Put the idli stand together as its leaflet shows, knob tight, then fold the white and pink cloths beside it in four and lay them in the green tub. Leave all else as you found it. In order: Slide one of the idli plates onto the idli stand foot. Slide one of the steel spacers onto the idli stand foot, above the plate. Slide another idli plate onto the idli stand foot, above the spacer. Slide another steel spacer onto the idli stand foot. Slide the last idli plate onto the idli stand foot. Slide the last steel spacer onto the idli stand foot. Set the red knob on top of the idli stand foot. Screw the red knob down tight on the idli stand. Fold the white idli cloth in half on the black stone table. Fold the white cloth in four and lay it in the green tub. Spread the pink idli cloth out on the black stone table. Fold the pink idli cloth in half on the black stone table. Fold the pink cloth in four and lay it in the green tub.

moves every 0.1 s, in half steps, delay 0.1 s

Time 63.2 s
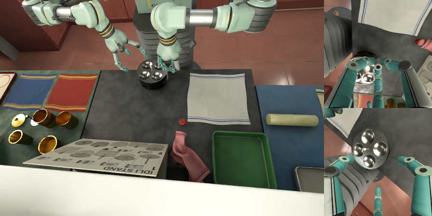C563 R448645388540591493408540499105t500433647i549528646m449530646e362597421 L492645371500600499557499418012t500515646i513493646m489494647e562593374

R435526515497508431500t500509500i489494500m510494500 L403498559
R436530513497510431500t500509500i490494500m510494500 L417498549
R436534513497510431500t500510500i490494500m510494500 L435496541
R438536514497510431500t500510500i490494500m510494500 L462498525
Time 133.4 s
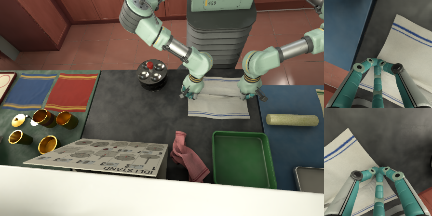C563 R515684356487599502464494593000t500493647i506506648m497507645e470587380 L580684350513599498436507423000t500504647i507496649m491494648e636599365

R509446499500494494500t500521486 L494448500501490504500
R511426493499492491500t500518488i474486479m518487485 L489428496501488509500t500477485m528517478
R509420480499494491500t500516491i477488483m515488488 L489420483501490509500t500482490i476514482m522514485
R508418460499496491500t500518489i474486480m517487486 L494418462501494509500t500488494i483509489m515509491
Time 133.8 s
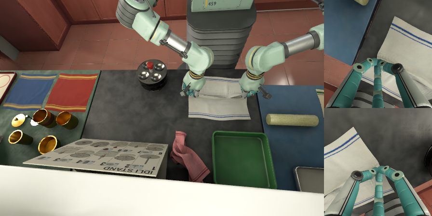C563 R517676355490599501461495592000t500495646i507503648m497505644e469583382 L579676349510599499440505420000t500504647i507497649m491494648e637595366

R504422440498498493500t500520487i472485477m520485483 L497422442500496506500
R501426426500498494500t500521486i471484476m521485482 L501424426500498506500i483510489
R501428420500498494500 L500428422500498506500
R501430418500498494500t500521486 L501428418500500506500t500488493
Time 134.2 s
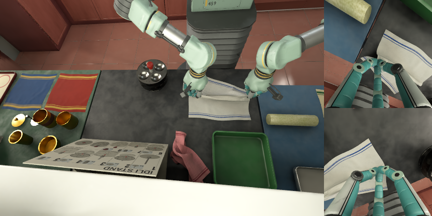C563 R517663345494600501459497591000t500495646i507503648m497505644e469577384 L578663339506600500442503419000t500504647i507496649m491494648e638589367

R502430416498500493500t500516491i477488483m515488489 L501430420500500506500
R501430418498500493500t500509495i485493491m507494495 L501430420500500506500
R501436424t500502498i493498496m499498500 L502436427500498506500
R501446437499498496500i493498496 L500444439
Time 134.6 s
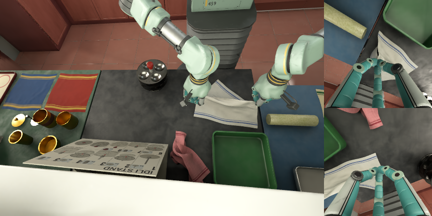C563 R518651330498600501459499591000t500494647i507503648m496505645e474574383 L578652325502600500442501418000t500504647i507496649m491494648e634584367

R500460458i493498496m500498499 L502460458499500504500
R499478478499500497500
hold
L499496502
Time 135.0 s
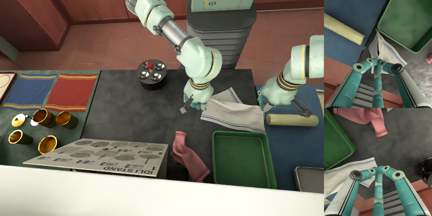C563 R518646323500600501458499591000t500493646i507504648m495506645e479574381 L578646318500600500442500418000t500504647i507496649m491494648e629581367

hold
R501498503
hold
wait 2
R508508520499508502500t500503498
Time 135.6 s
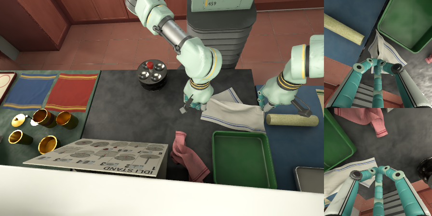C563 R518646323500600500458500591000t500493646i507504648m495506645e479574381 L578646317500600500442500418000t500504647i506496649m491494648e629581367

R516520538501518504500t500499499i497500497m498500500
R529536561502530507500t500488500i507506499m490505501
R537546575503540510500t500479501i516511500m483509502
R543554587505546510500t500480500i518511500m483509501
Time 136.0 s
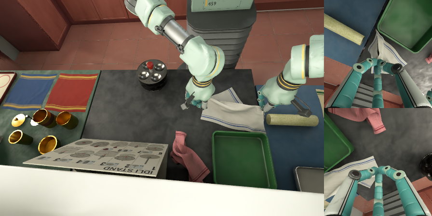C563 R520649327498600501466499594004t500490646i508505647m492507645e479573382 L578646318500600500442500418000t500504647i506496649m491494648e629581367

R546558592505548510500t500489500i512507500
R547560595505550510500m495502500
R548562591505550510500i502500500e531518485
R551564573505544510500e541528480
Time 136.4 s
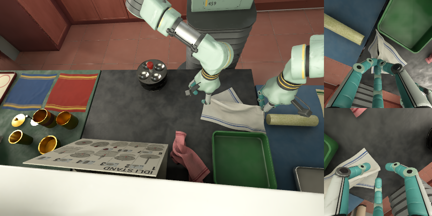C563 R528658342493600504493495600041t500471646i524515647m476515646e480575381 L578646318500600500442500418000t500504647i507496649m491494648e629581367

R550568551504536508500
R543560522502522505500t500501500i499499500m500499500
R533550503
R519528494
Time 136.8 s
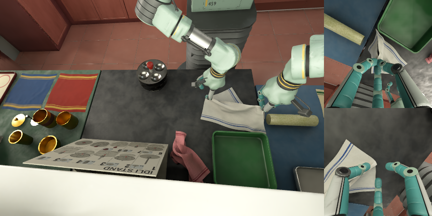C563 R536670352489599509515493599041t500471646i525514647m476515646e487580377 L578646318500600500442500418000t500504647i507496649m491494648e629581367

hold
R500500500
hold
hold
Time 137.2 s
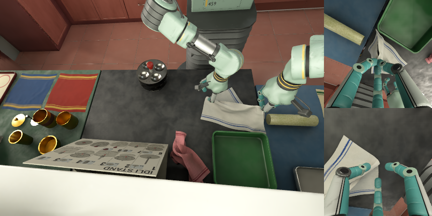C563 R538674351489599509517493598040t500472646i524514647m476514646e490583376 L578646318500600500442500418000t500504647i506496649m491494648e629581367

hold
hold
R501514503498508499500
R503528503498514499500
R505542504498516499500
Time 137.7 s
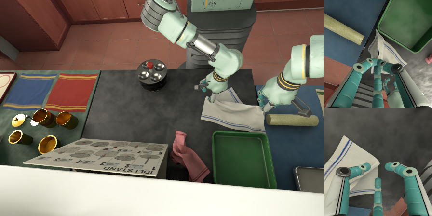C563 R538674351489599509517493598040t500472646i524514647m476514646e489583376 L578646318500600500442500418000t500504647i506496649m491494648e629581367

R506544502500516500500
R504540501
R501532503
R499520504
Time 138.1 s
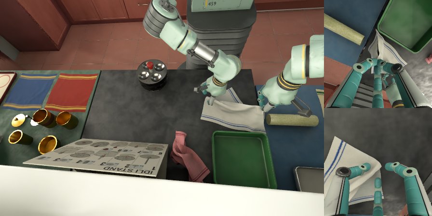C563 R539682351490599510526493596040t500472646i524514647m476514646e490589375 L578646317500600500442500418000t500504647i506496649m491494648e629581367

R499508504
hold
hold
R499502502500500500500
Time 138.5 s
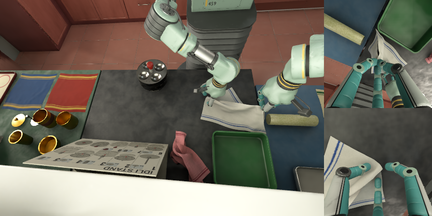C563 R539684351490599510527493596039t500472646i524514647m476514646e490591374 L578646318500600500442500418000t500504647i506496649m491494648e629581367

Rt500503501i496498500m502498501
Rt500504501i495497500m503498501
R501502503t500504501m503498501
R502502501t500506500i495497500m504497500
R504504501t500507500i495497500m504497500
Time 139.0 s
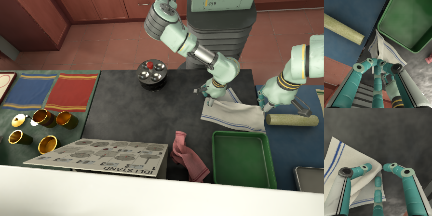C563 R539684351490599509527494596031t500475647i519511647m479512647e490591374 L578646318500600500442500418000t500504647i506496649m491494648e629581367

R504504501t500506500i495497500m504497500
Rt500506500i495497500m504497500
R503504503t500506500i495497500m504497500
R503504503t500506500i495497500m504497500
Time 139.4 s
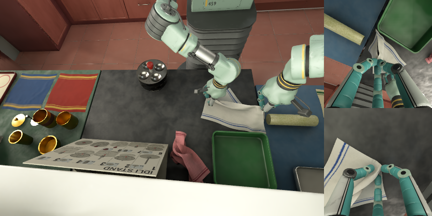C563 R540684350490599509527494596018t500483647i514508647m485509647e491591374 L578646318500600500442500418000t500504647i506496649m491494648e629581367

R504504501t500506499i495497499m504498500
Rt500506499i495497499m504498500
R504502501t500505500i495497500m504497500
R504502501t500505500m504497500
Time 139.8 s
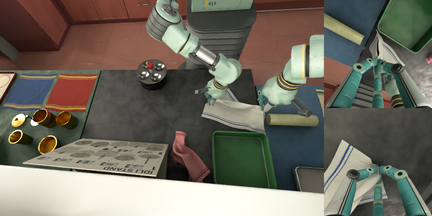C563 R540684350490599509527494596006t500489647i509505647m490507646e492591374 L578646318500600500442500418000t500504647i506496649m491494648e629581367

Rt500506500i495496499m504497500
Rt500501499m505496499
Ri497498498m506495499
Rt500511495i487492492m511492493
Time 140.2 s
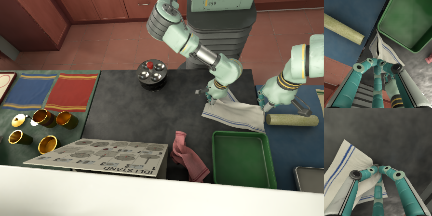C563 R541684350490599509527494596004t500490648i508505649m491506648e492591374 L578646318500600500442500418000t500504647i506496649m491494648e629581367

Rt500520490i477487484m519488486
Rt500526485i470483476m526484478
hold
hold
hold
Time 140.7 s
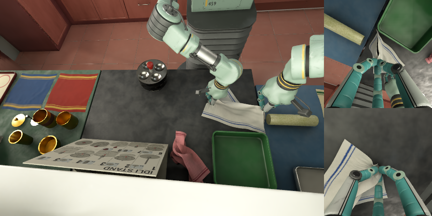C563 R541684349490599509527494596002t500491647i508505648m493506647e493591374 L578646318500600500442500418000t500504647i506496649m491494648e629581367

R492484497499492497500
R489462490498484495500 L499500504
R483438481496476492500 L496500505
R481426476494472492500t500521487i473483479m523485481 L495502507
R476424472494468492500t500515492i480488487m516489488
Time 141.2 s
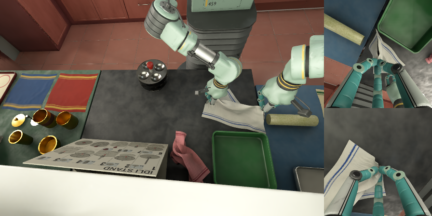C563 R540680347492599508520494598002t500492647i508506648m493506647e490588375 L578646318500600500442500418000t500504647i507496649m491494648e629581367

R467424467494466492500t500512494i484490490m512491491
R455426459496464494500 L504496501
R445428451498462495500 L504496499
R441426445498460495500 L505494498
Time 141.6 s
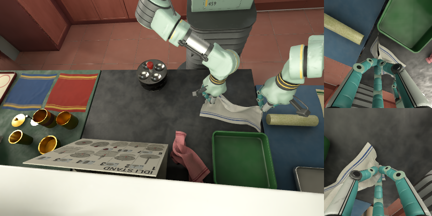C563 R535667342495600503500497600002t500492647i508506648m492506647e484581378 L578646318500600500442500418000t500504647i507496649m491494648e629581367

R442426441498458495500
R447424439498458495500 L499494502
R453426441498458495500 L496496505
R462436446497464497500 L494496504
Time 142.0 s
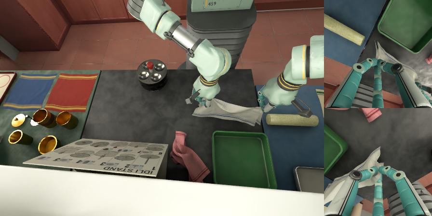C563 R525655332498600501477498597002t500492647i508506648m492506647e480576380 L579646317500600500442500418000t500504647i507496649m491494648e629581367

R472450458497472497500 L493496502
R483468475498482499500 L495496502
hold
hold
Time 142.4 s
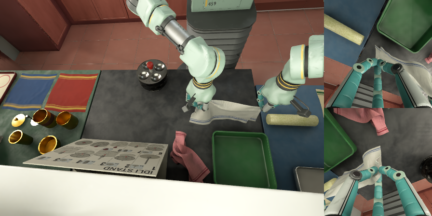C563 R520646323500600500460500591002t500492647i507506648m492506647e480574381 L578646317500600500442500418000t500504647i507496649m491494648e628581367

hold
hold
hold
hold
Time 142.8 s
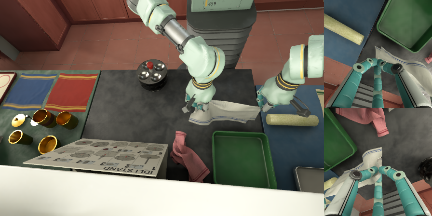C563 R519645323500600500458500591002t500492647i507506648m492506647e481573381 L578646318500600500442500418000t500504647i507496649m491494648e628581367

R501498504
hold
L501498504
hold
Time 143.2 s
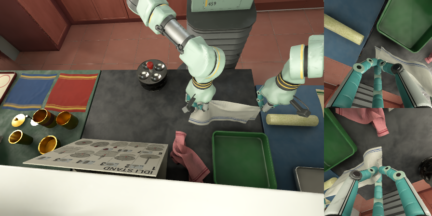C563 R520646323500600500458500591002t500492647i507506648m492506647e481573381 L578646317500600500442500418000t500504647i507496649m491494648e628581367

hold
hold
hold
hold
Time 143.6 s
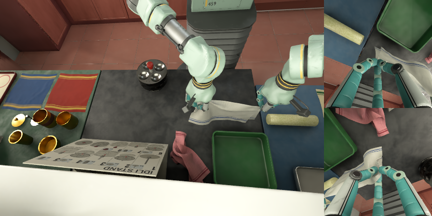C563 R520645323500600500458500591002t500492647i507506648m492506647e481573381 L578646318500600500442500418000t500504647i507496649m491494648e629581367

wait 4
R497520514499500496500 L502518511501500503500
R495540526500500494500 L506538525501500504500
R494558547496500492500 L509556546498498506500
R497558563491500495500 L509558565494500506500
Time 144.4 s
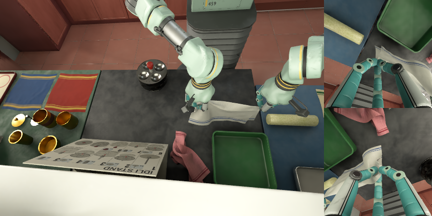C563 R519648324501600500458501591002t500492647i507506648m492506647e478575381 L578648319499600500442500418000t500504647i507496649m491494648e630583367

R504552584486498497500 L510552586487500506500
R508544598481498500500 L510542599482500504500
R510540605476500502500 L510540605478500503500
R510544603474500501500 L508544603474500501500
